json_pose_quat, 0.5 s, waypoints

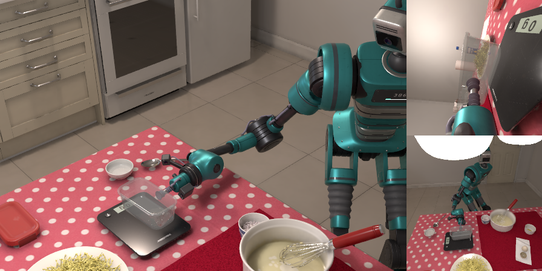R 346 -641 94, 73 -68 -4, -31 -28 -91, 0. Camera 1549 -419 1045, -84 -7 -53, -6 100 -3
{"arm": {"position": [0.346, -0.641, 0.094], "rotation": [0.138, -0.422, 0.584, -0.679], "gripper": 0.000}}

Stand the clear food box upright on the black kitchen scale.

{"arm": {"position": [0.344, -0.644, 0.055], "rotation": [0.137, -0.420, 0.586, -0.679]}}
